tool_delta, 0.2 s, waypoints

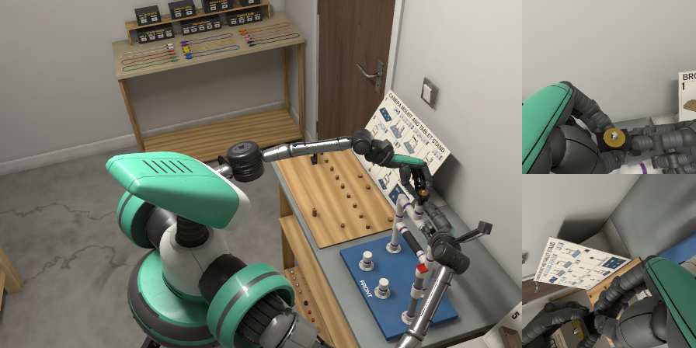R 389 955 905, -29 -11 95, 55 79 26, 0, tips 17 40 124, 24 55 126, 6 56 125, -10 40 62, -21 40 56. L 378 939 940, 30 76 -57, -93 11 -35, 15, tips 14 -31 124, 17 -61 125, 4 -61 125, -13 -54 121, -28 -57 109. Base. Camera 1298, -5 66 75, 100 7 0

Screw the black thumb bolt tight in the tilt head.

R498502501500507562499t501515494i497490496m500493497r500500497l500500498 L497498502500500500486t503465484i503522490m501511495r500500500l500500500 B500500500
